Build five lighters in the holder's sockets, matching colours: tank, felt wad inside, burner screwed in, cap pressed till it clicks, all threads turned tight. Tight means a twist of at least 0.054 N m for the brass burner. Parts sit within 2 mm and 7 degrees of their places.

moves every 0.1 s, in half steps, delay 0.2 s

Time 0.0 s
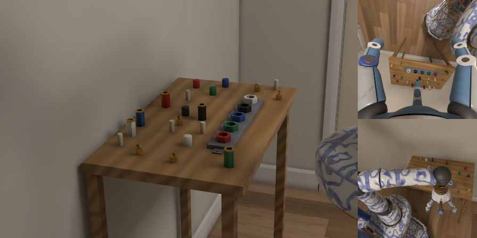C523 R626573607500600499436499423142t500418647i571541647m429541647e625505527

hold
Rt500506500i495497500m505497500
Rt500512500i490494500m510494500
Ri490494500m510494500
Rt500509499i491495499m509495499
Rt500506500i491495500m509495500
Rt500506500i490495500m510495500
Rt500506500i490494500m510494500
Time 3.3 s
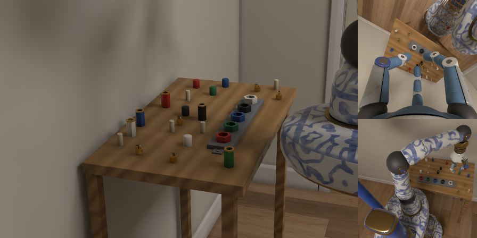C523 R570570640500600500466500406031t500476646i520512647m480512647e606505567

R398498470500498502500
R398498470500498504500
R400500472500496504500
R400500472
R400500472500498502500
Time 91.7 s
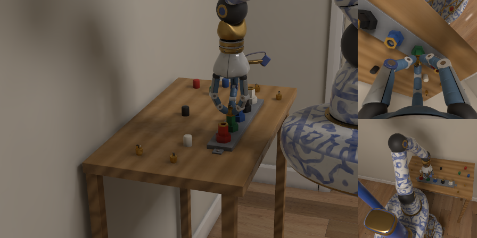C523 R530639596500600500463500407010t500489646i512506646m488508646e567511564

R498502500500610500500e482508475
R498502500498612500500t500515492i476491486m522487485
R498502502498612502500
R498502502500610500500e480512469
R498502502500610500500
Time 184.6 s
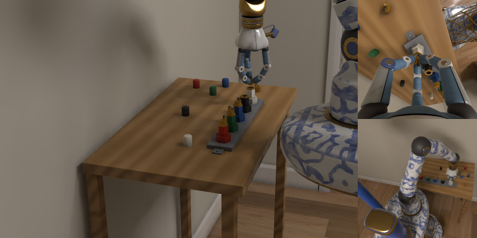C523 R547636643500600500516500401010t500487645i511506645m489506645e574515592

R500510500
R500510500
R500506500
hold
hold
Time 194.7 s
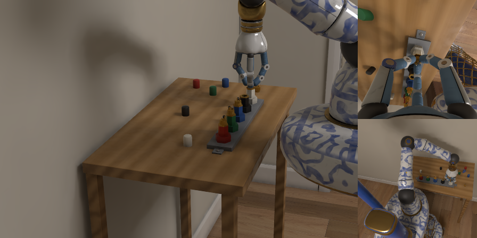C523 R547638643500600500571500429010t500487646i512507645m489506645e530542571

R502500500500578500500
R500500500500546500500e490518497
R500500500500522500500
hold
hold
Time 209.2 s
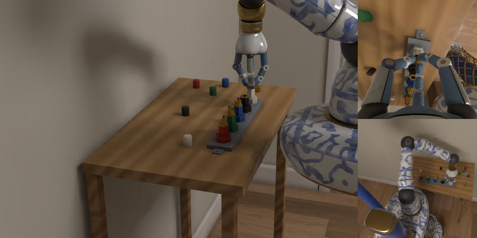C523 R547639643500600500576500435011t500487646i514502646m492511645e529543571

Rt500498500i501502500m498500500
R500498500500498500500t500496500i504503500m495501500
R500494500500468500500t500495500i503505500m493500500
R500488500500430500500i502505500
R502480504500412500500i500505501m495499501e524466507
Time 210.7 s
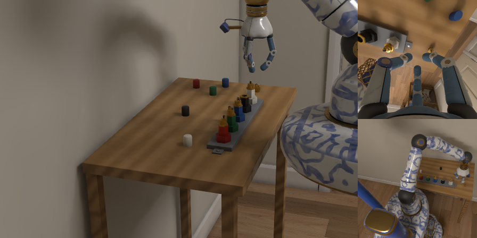C523 R553633662500600499547501588026t500479647i518510647m482511647e545532590

R512540529500408500500
R505538516500408500500
R502532508500410502500e517504523
R500520502500440502500e511504513
R500512500500478500500
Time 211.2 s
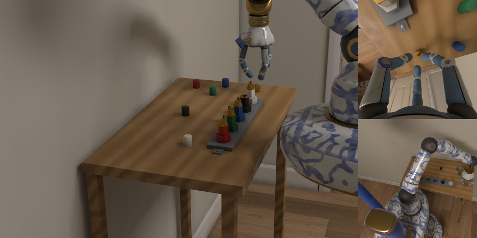C523 R556642671501600499469501595026t500479647i518510647m482511647e552535603

R500506500
R500502500500500500500
R500500500
hold
hold
R500508500502500500500
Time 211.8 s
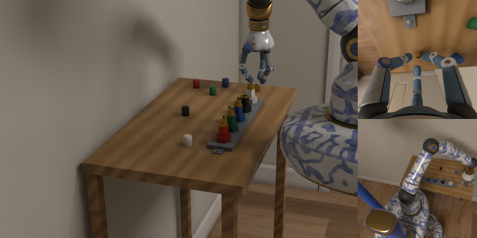C523 R556645672500600499445501583026t500479647i518510647m482511647e553536605

R500516500502498500500
R500520500
R500522502
R500520500
R500514500
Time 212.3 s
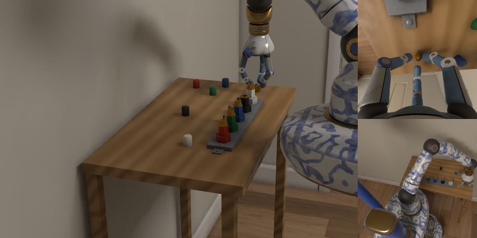C523 R556649672500600500444500583026t500479647i518510647m482511647e553537606

R500508500
hold
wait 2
Rt500506500i495497500m505497500
Rm509495500
Rt500506500m505497500
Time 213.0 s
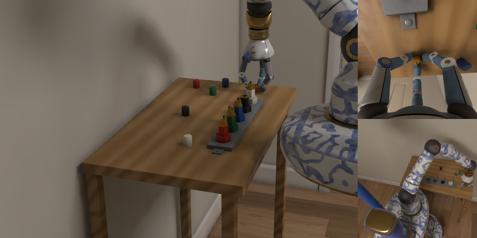C523 R556651672500600500444500583026t500479647i518510647m482511647e552539608

Rt500506500i495497500m505497500
Rt500503499m502499499
R500498500500494500500t500507496i490494494m510494494
R500492500500460500500t500514492i482490488m519489488
R500478500500424500500t500516491i479488485m521487486
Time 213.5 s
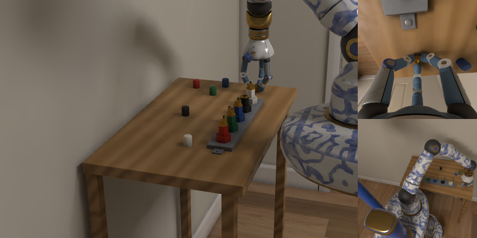C523 R556651672500600500444500583013t500486648i513508648m488507647e552539608

R500456494500410500500t500517490i478488485m522487485
R497440486500408500500t500518489i478488484m522487484
R490434473500406498500t500518490e530450466
R485436459500408498500i477488484e529450456
R481446443500408500500e533450452
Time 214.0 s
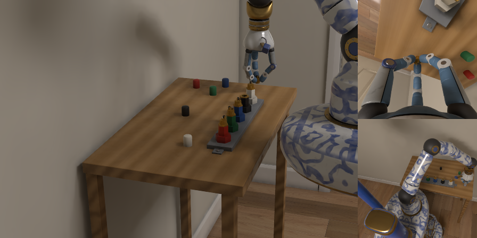C523 R556643670500600501405500532010t500487646i512507646m490506646e560531606

R478460433498408500500
R476476427498408498500
R473490421500406498500
R473498421500406498500
R475502421498408498500
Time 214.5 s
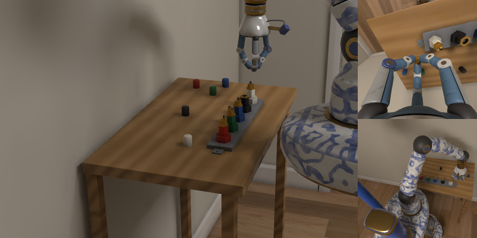C523 R550630654500600500416500446010t500487646i512507646m490506646e569518593

R475506423498410500500
R478512429498410500500
R480518441498408500500
R485524457498414500500
R493522476500448500500
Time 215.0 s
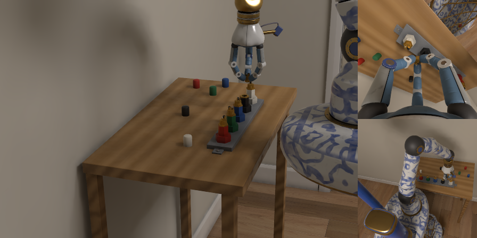C523 R544631633500600501489501401010t500487646i512507646m490506646e575512584

R497516490500482500500
R498508496
hold
hold
hold
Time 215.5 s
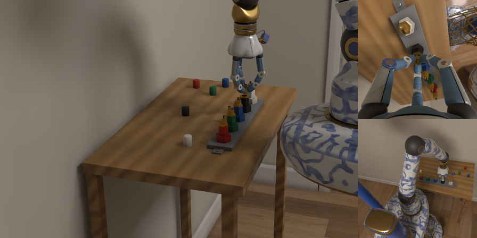C523 R542636627500600500531500405010t500487646i512507646m490506646e575512585

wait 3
R500502500
R500506502
R500508502
R500508500
R502510500
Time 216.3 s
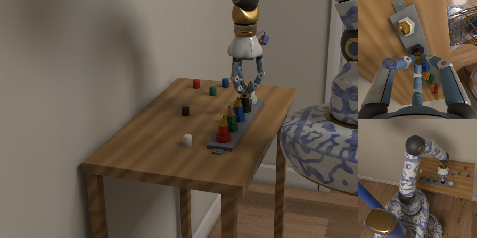C523 R541637627500600500530500405010t500487646i512507646m490506646e574513585

hold
R500502500
hold
hold
R500502500500516500500
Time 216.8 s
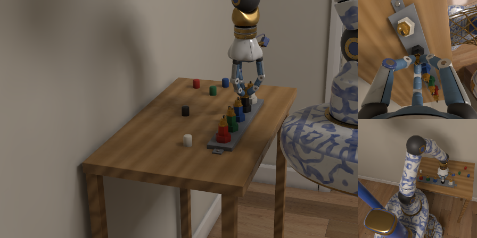C523 R542638627500600500530500405010t500487646i512507646m490506646e573513586

R500502500500536500500
R500502500500556500500e485502489
R500502500500574500500
R500502500500592500500
R502502500500604500500
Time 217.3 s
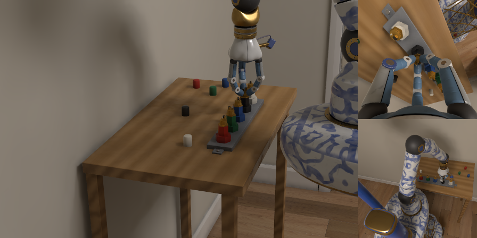C523 R541639627500600500499500400010t500487646i512507646m490506646e572513585

R500502500500608500500
R500502500500610502500
R500502500500610502500
R500502498498610500500e473506482
R500502498498612500500
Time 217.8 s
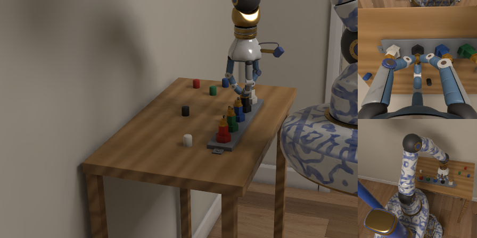C523 R542639627500600500422500438010t500487646i512506646m490506646e568514581

R500502500500612500500
R500502500500610500500i476489484m522486484
R498502500500610500500
R498502500500612500500e469512478
R500502500500612502500
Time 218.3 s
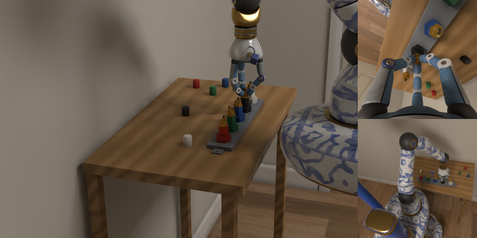C523 R542639627500600500411500546010t500487646i512507646m490506646e562515577

R498502500500610502500
R498502500500610500500
R498502500500610500500e462520474
R498502500500610502500
R498502500500610502500
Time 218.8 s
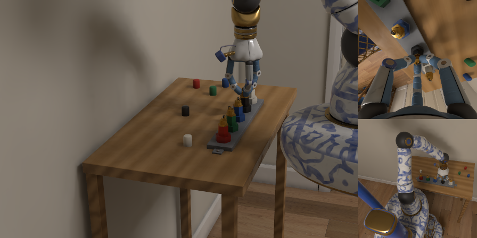C523 R542639627500600500495500600010t500487646i512507646m489506646e554518571

R500502502500610500500e460528474
R500502500500610500500
R498502500500610500500
R500502502500612502500
R498502502502610502500e460538474
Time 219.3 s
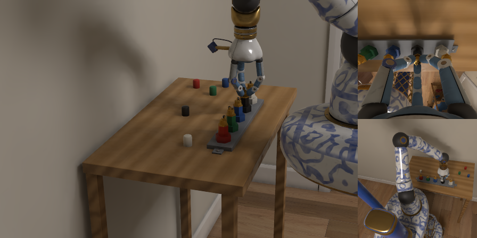C523 R542639627500600500584500554010t500487646i512507646m489506646e544525564

R500502502500610500500
R500504500500610500500
R500504500500612500500
R500504500500610500500e469542482
R500504502500602500500
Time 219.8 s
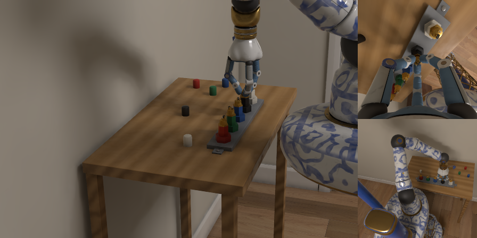C523 R542639627500600500589500455010t500487646i512507646m489506646e535534558

R500502500500586500500
R500502500500554500500
hold
hold
hold
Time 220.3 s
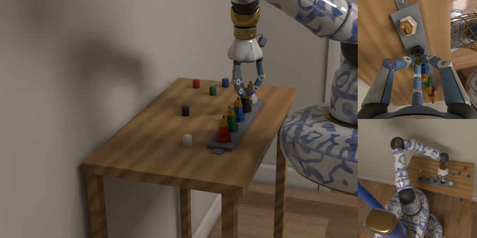C523 R541639627500600500536500407010t500487646i512507646m489506646e529542554

R500500500
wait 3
R500502500t500511495i485493492m514491492
R500502500500498500500t500502499i497499499m503498499
R502502500500480500500t500499500i501500500m499500500
R502504500500454500500t500499500i501501500m499501500
R500504500500424500500t500498499i502501499m499501499
R500502500500402500500t500498500i502501500m499501500
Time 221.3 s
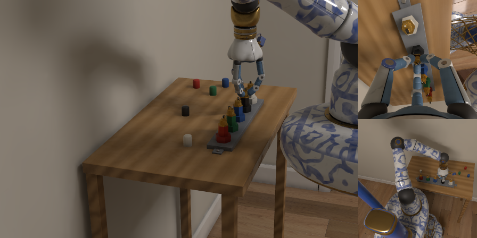C523 R542639627500600500547500412013t500485646i513508646m488506647e529542554

R500500500500392500500t500494500i506503500m494504500e525466517
R500498500500392500500t500494500m494504500
R500498502500392500500t500495500
R500500502500392500500
R500500500502390500500
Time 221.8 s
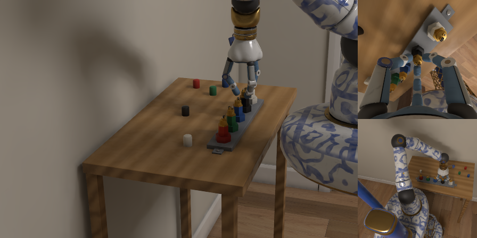C523 R542639627500600500599500486025t500479646i518511646m482510646e536533559

R500498500502392500500
R500498500500392498500e531476520
R500500500500392498500
R500500498500390500500
R502498500500390500500
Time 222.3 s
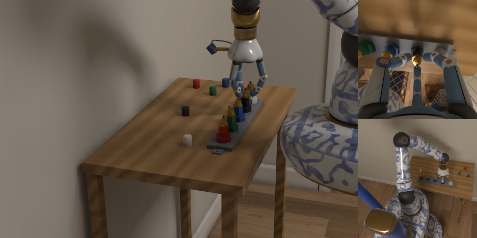C523 R542639627500600500562499579029t500478646i519511646m481511646e546524565

R500500500500392500500e527484522
R500500500500392498500
R500500500500392498500
R500500502500392500500
R500498500500390500500
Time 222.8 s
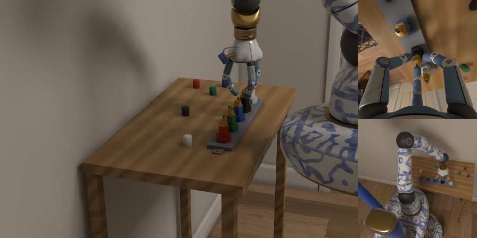C523 R542639627500600500463500593029t500478646i519511646m481511646e555518571

R500498500500392500500
R500500500500392498500
R500500500500396498500
R500500500500420500500e511498509
R500500500500446500500
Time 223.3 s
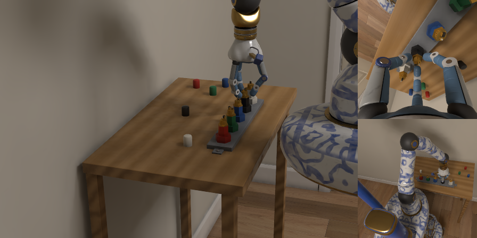C523 R541639627500600500401500514029t500478646i519511646m481511646e563515578

R500500500500472500500
hold
hold
R500496498t500502500i498499500m502499500
R500494498t500507500i493496500m507496500
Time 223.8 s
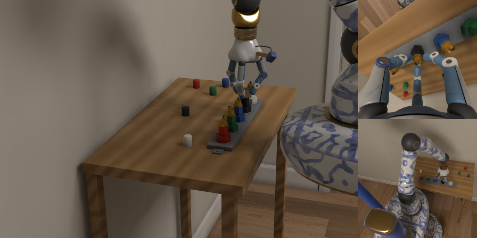C523 R542639627500600500402500479029t500478646i519511646m481511646e565515580

R500496498500502500500t500511500i490494500m510495500
R500498500500504500500t500501500i498499499m502499499
R500500500500512500500t500508497i490494495m510494495
R500500500500524500500t500513493i484490489m516490489
R502500500500548500500t500517492i480488488m520488488
